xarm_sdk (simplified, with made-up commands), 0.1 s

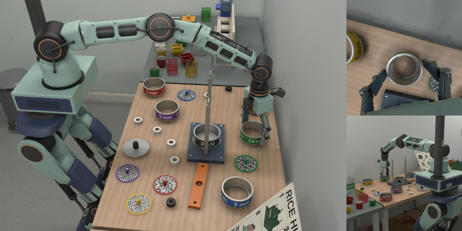R 726 13 31, 3 2 -100, 50 -86 0, 114. Base. Camera 568 -1011 934, -11 76 -64, 99 12 -2
arm.set_servo_cartesian([725.8, 13.4, 31.0, -179.9, -1.9, 30.3])
arm.set_gripper_position(704)
base.move(0.0, 0.0, 0.0)

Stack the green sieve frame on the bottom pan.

arm.set_servo_cartesian([725.1, 13.1, 31.1, -180.0, -1.9, 30.3])
base.move(0.0, -0.1, 0.0)
